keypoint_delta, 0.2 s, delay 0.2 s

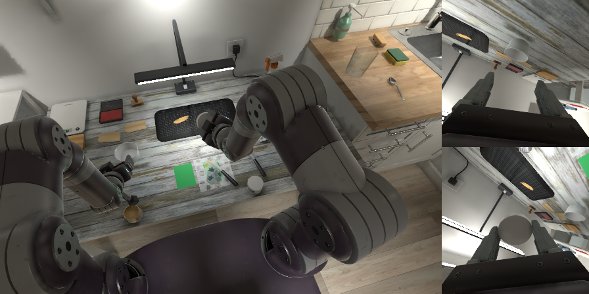R -48 598 487, -41 50 76, -48 59 -64, 62. L -355 692 370, -28 61 74, -87 18 -47, 80. Camera 873, 0 84 54, 100 0 0

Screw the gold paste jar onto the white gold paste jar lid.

R453528493454589427588572426 L477608421476410543487437526
